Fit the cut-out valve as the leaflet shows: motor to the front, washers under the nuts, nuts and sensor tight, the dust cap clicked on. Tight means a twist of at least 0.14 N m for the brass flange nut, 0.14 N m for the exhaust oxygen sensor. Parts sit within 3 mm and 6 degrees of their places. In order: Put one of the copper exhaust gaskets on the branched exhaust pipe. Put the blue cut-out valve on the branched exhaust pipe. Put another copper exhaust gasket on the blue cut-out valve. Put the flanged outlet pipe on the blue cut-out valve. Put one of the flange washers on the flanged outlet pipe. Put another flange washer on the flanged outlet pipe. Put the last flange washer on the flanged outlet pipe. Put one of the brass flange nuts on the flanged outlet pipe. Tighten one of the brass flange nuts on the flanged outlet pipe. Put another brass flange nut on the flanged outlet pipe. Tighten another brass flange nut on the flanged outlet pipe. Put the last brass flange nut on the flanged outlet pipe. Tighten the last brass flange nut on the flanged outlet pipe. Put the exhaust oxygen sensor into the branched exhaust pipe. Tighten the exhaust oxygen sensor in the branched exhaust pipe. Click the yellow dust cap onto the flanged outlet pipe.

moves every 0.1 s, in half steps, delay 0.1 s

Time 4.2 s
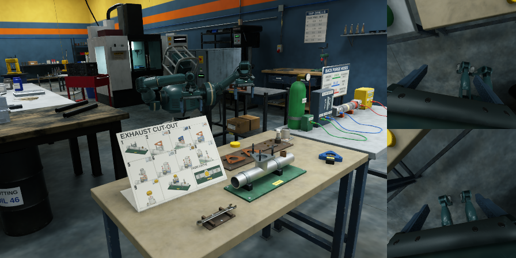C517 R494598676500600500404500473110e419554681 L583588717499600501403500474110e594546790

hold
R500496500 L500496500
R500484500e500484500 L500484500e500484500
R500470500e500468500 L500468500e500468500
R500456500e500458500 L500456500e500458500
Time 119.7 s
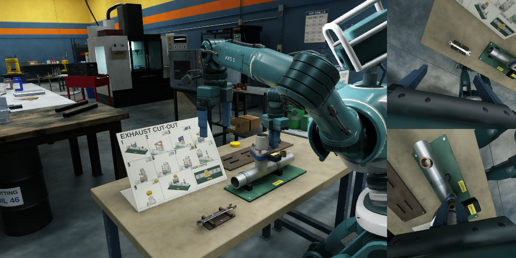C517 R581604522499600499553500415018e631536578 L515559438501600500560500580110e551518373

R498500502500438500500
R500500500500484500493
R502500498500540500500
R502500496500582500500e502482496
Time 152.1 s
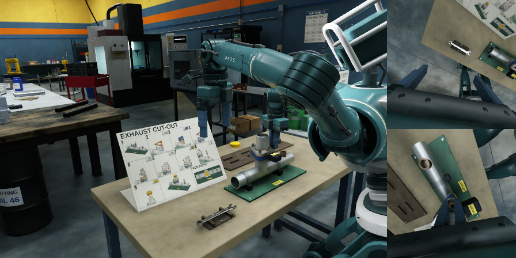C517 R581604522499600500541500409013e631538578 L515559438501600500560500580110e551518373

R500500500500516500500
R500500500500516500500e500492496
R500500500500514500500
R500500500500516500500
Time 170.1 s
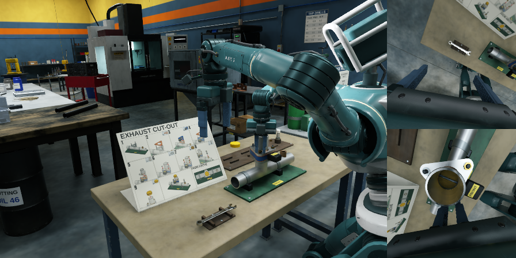C517 R564603508499600499596501474018e613537565 L515559438501600500560500580110e551518373

R504500502500402500500
R502500502500438500500
R500500500500484500493
R498500498500540500500e500486494
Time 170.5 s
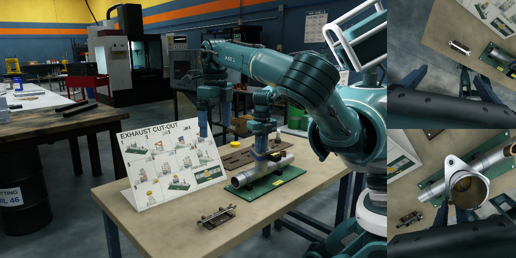C517 R564603508500600499592501539018e613541566 L515559438501600500560500580110e551518373

R498500498500582500500
R498500500500602500500
R496500500500606498500
R496500500500606498500
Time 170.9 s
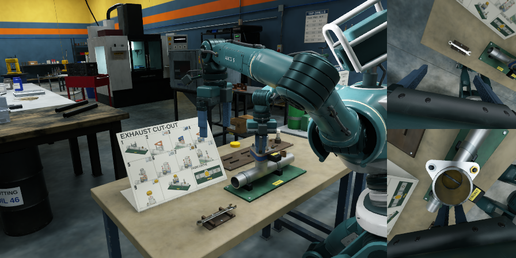C517 R564603508499600499600501490014e613538565 L515559438501600500560500580110e551518373

R496500502500606500500e502476490
R498500502500606500500
R498500502500600500500
R498500502500564500500
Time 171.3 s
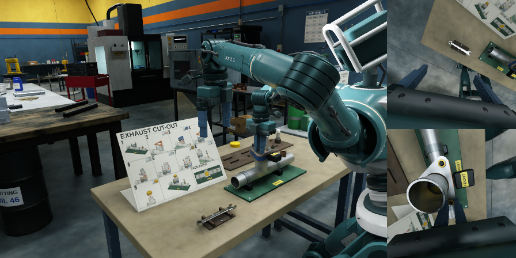C517 R563604508499600499556500417014e613533563 L515559438501600500560500580110e551518373

hold
hold
hold
R500500498500456500510
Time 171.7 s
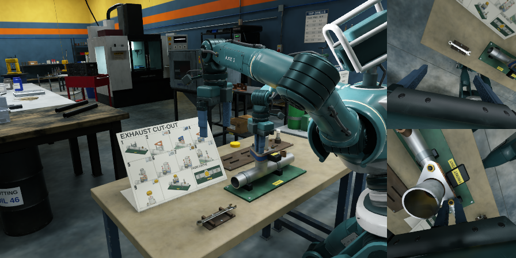C517 R563604509499600499539500408014e613532563 L515559438501600500560500580110e551518373

R502500498500412500504
R502500498500396500500
R504500498500394500500e498514506
R504500498500394502500
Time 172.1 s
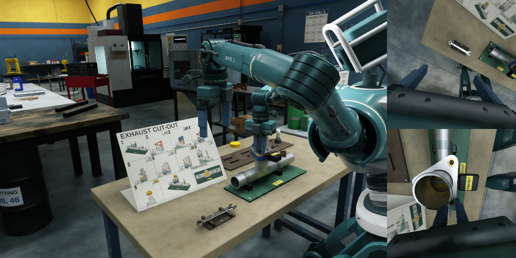C517 R563603508500600499585500447018e613535564 L515559438501600500560500580110e551518373

R504500498500394502500
R504500500500394500500
R504500502500402500500
R502502502500438500500
